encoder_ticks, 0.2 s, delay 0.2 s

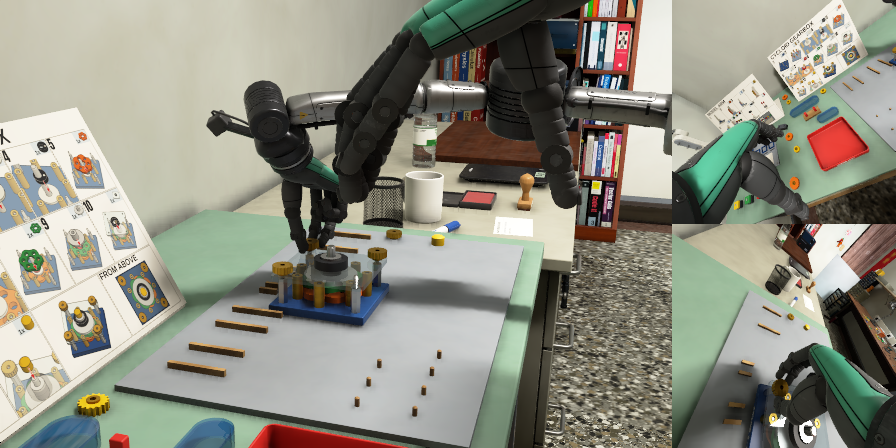R joints 111 17 -102 42 -105 113 -48, 661 -276 78, -1 0 -100, -39 -92 0, 22, tips 11 27 123, 24 65 125, 5 63 125, -9 40 63, -21 39 56. L joints 114 82 -51 126 93 -101 43, 424 293 307, 0 0 -100, -100 0 0, 96, tips 15 12 123, 21 -106 124, 4 -106 125, -13 -107 122, -28 -104 102. Torso joints 130. Base. Camera 401 732 408, 21 -94 -28, -98 -22 1
3312,2246,888,2526,851,3333,1506,22,11,27,123,24,65,125,5,63,125,-9,40,63,-21,39,56,3344,2977,1473,3484,3103,903,2541,96,15,12,123,21,-106,124,4,-106,125,-13,-107,122,-28,-104,102,130,0,0,2048

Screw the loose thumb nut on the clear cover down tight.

3375,2436,840,2898,761,3152,1274,25,12,25,123,24,68,125,5,65,124,-9,40,63,-21,39,56,3342,2979,1471,3485,3102,906,2541,96,15,12,123,21,-106,124,4,-106,125,-13,-107,122,-28,-104,102,131,0,0,2048
